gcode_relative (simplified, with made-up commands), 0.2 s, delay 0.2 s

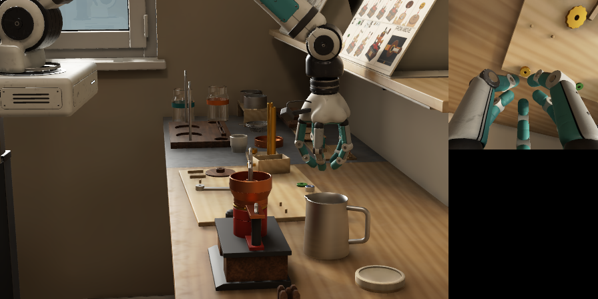R 685 -52 117, 4 7 -100, 37 92 8, 30, tips 0 -23 147, 22 -7 147, 14 19 147, -13 19 146, -22 -7 147. Base. Camera 472 -1559 488, 0 97 -22, 100 0 -1

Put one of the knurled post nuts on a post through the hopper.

G91 G1 X1.5 Y2.4 Z-4.0 A0.0 B0.0 C0.0 S30.8
